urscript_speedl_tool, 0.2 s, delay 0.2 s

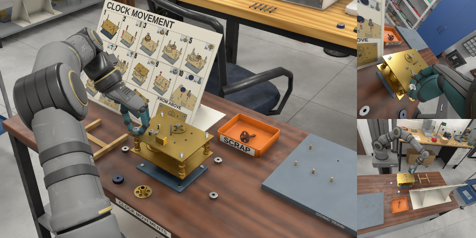R -104 583 800, -1 100 0, 89 1 -46, 11, tips 13 27 105, 20 51 105, 5 50 105. Base. Camera 702, 0 57 82, 100 1 0

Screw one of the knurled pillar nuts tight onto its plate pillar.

speedl(in_tool([0.003, -0.002, 0.000, -0.01, 0.01, -0.46]), a=5)
rq_move(220)
set_thumb([-0.005, -0.046, 0.010])
set_index([0.005, 0.026, 0.005])
set_middle([0.000, 0.020, 0.005])
set_base([0.000, 0.000, 0.00])
